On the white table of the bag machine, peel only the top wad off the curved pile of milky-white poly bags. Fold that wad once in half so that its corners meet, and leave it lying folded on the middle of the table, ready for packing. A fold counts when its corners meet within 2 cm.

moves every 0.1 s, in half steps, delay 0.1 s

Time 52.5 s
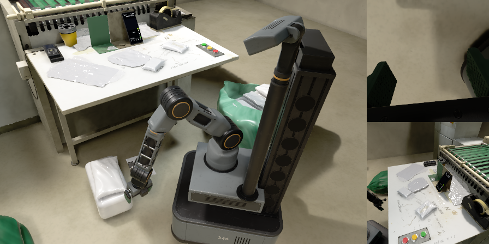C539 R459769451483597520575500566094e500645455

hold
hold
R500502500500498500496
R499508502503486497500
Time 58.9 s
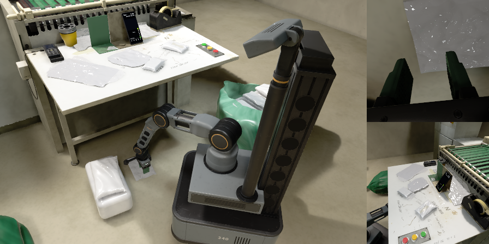C539 R453831545503600503449499586046e487708519

hold
hold
hold
R500516500
R500530500
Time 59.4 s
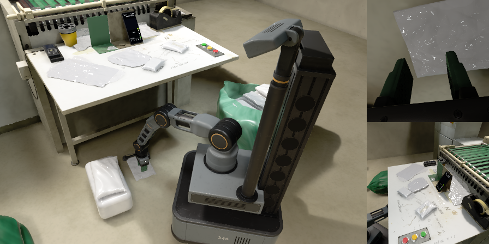C539 R451831547500600500453500588046e488709521

R500534500
R499528502
R500528500
R500524500
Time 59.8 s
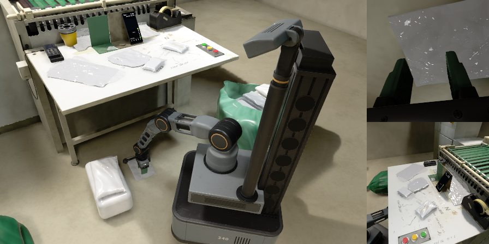C539 R451836547500600500453500588046e489717521

R500520500
R500514500
R500508500
hold
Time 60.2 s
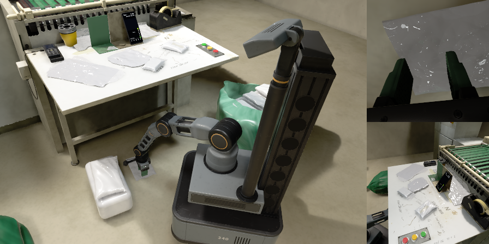C539 R451841547500600500453500588046e490722520

hold
R500500500
hold
R500504500
R500506500
hold
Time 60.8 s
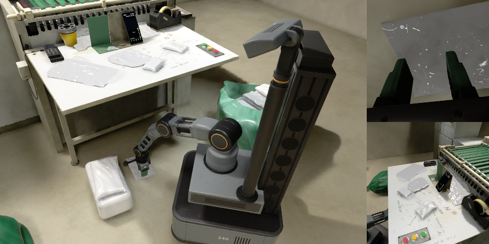C539 R451842547500600500453500588046e491723520

R500502500
hold
hold
R500502500
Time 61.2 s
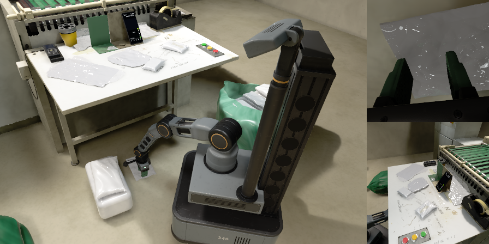C539 R451843547500600500453500588046e491724520

R500506500
hold
hold
hold
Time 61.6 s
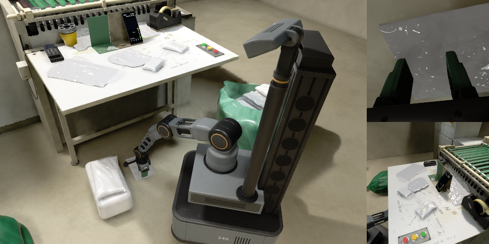C539 R451844547500600500453500588046e491725519

hold
R500504500
R500506500
hold
R500502500
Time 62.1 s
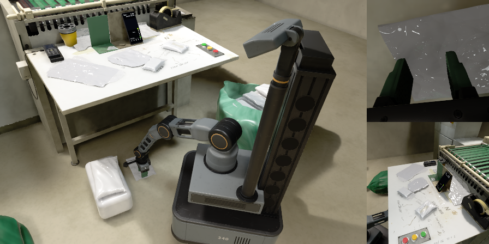C539 R451844547500600500453500588046e492726519

hold
hold
R500502500500500500497
R500506500
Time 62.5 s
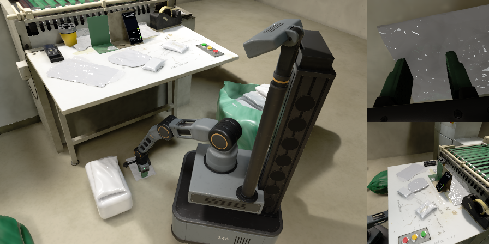C539 R451845547500600500453500588046e492726519

R500506500500500500509
hold
hold
hold
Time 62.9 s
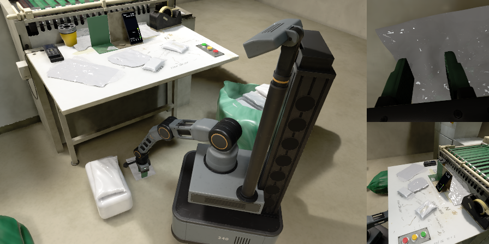C539 R451845547500600500453500588043e492727519

hold
hold
hold
R503504499
R503508499
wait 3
R503506499
R501506498500500500490
R501504498500500500490
R503504499500500500490
hold
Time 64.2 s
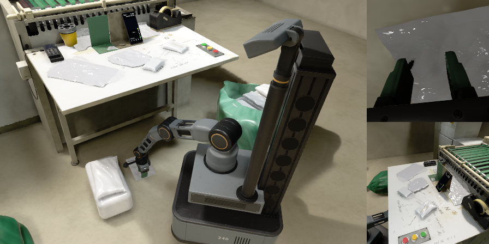C539 R451845547500600500453500588045e492727519

R500504500500500500490
R501504498500500500490
R503504499500500500490
R503504499500500500490
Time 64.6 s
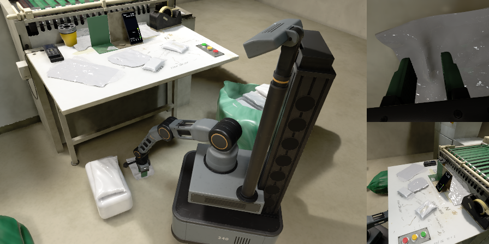C539 R451845547500600500453500588035e492727519

R501504498500500500490
R500504500500500500490
R500504500498500499490
R503504499498500499492
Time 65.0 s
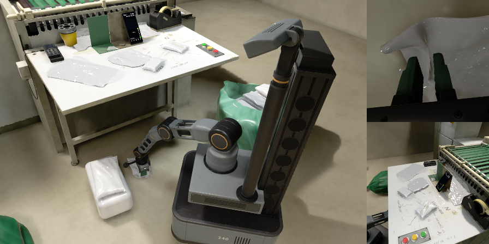C539 R451845547500600500453500588016e492727519

R503504499500500500494
hold
R503504499500500500495
hold
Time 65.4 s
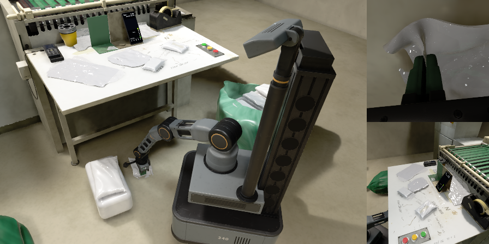C539 R451845548500600500453500588002e492728519

hold
hold
hold
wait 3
R503486499
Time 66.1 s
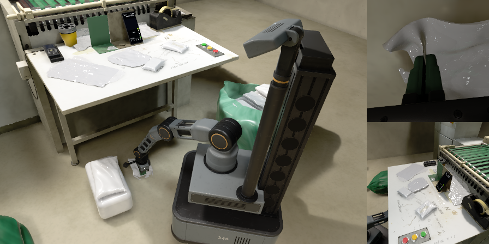C539 R451845548500600500453500588002e492728519

R503470497
R504460493500498500500
R513464485503494497500
R519468481509488492500
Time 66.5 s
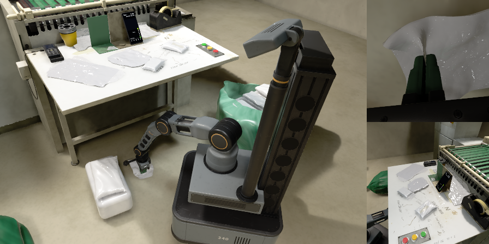C539 R452839546500600501452500588002e490720520

R524472476512480487500
R530476472515476486500
R535480469515476486500
R535490463515476486500
